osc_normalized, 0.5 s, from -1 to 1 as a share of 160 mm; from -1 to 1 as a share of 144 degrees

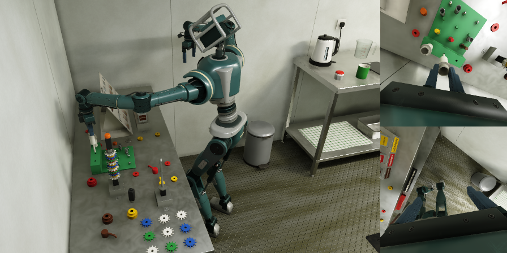R 345 -233 353, 0 0 -100, 0 -100 0, 110. L 473 586 207, 0 0 -100, -85 53 0, 24. Base. Camera -648 1525 1157, 41 -72 -56, -87 -49 0

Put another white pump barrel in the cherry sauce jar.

[0.000, 0.000, 0.000, 0.000, 0.000, 0.000, -1.00, -0.050, -0.513, 0.217, 0.000, 0.000, 0.000, 0.64, 0.000, 0.000, 0.000]
